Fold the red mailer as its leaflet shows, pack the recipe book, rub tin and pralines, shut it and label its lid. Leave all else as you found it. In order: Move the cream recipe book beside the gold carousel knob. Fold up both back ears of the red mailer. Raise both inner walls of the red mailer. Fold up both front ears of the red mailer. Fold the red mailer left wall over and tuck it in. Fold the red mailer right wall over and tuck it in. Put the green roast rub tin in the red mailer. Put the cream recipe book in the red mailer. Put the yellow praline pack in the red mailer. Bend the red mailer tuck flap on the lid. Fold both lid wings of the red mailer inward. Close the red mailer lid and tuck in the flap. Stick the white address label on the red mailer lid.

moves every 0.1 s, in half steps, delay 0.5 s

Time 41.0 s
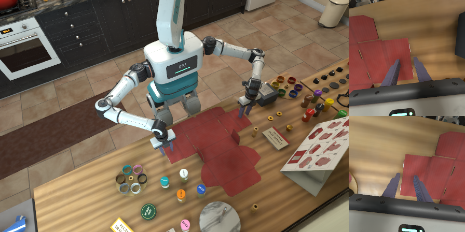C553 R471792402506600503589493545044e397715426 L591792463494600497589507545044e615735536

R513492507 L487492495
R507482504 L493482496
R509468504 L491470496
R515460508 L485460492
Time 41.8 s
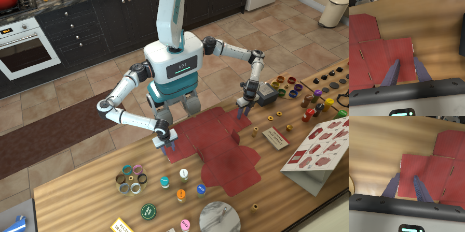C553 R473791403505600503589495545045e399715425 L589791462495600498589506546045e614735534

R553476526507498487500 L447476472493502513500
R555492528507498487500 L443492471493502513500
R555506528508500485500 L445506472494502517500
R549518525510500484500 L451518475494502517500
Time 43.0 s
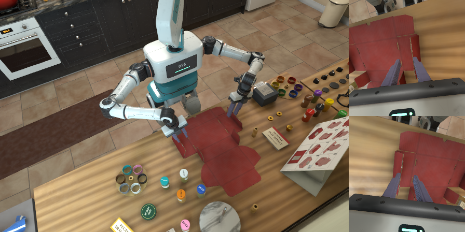C553 R494773414522597511586475544042e407711422 L568773451478597488586525543042e612732524

R484480504 L506478516503500495500
R498496501
hold
L500502500
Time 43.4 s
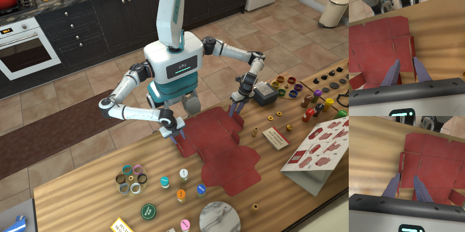C553 R488773412518598509587480544044e404709424 L573773454482598490587521544044e613731526

hold
hold
L500502500
hold
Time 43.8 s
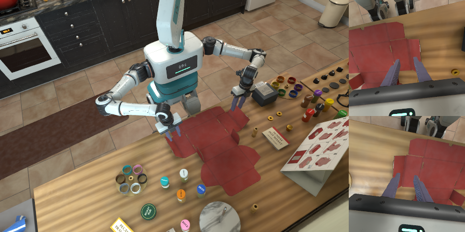C553 R484768412514599507588484545044e402707425 L575767459486599493588515545044e614728527

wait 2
R488502548498500501500 L466502537500500498500e506496518
R476506595497500505500 L434506574501500496500e510478532
R471524606497500505500 L427524584503500495500e511484530
R477550591499500506500 L436548572503500495500
R487582559500498506500 L455580546505500495500
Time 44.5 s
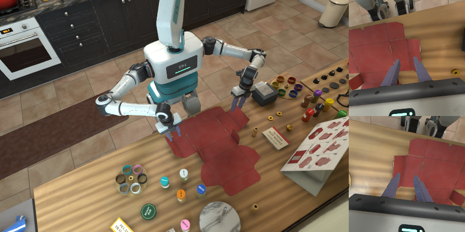C553 R484768412514599507588484545044e402707425 L575768459486599493588515545044e613728527

R496598530499498506500 L476600521505500497500
R501584513e513528489 L490586506
R501556504e505514495 L496556501500500500500
R502534500 L498532500
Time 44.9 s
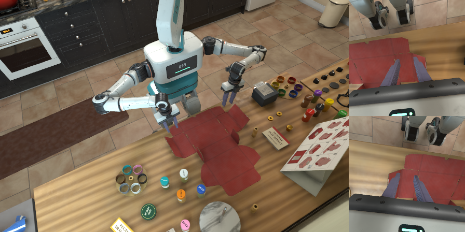C553 R479772431511599505589488545044e397707427 L562772473490599494588512545044e615726532

R504520499 L498520500
R504508501 L497510497
R505506503 L493508496
R511506507 L487508493
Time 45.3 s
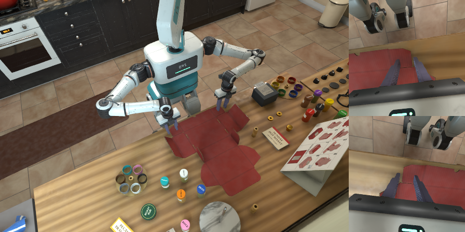C553 R478789437507600504588492546044e399713425 L558790477492600496589509545044e614733533

R516504508 L484506492
R515498508 L482500491
R509492504 L487494495
R505484503 L491486496
